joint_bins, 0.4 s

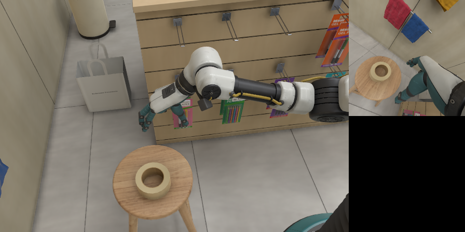R joints 28 27 96 31 -69 -5, 586 -363 628, 6 1 -100, 99 14 6, 96, tips 15 -12 123, 23 106 124, 6 106 125, -10 40 66, -22 39 60. Torso joints 153. Camera 517 177 1324, 5 -63 -77, -100 -1 -5

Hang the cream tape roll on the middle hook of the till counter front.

134 99 108 114 130 100 255 128 128 128 128 128 128 128 128 128 128 128 128 128 128 128 128
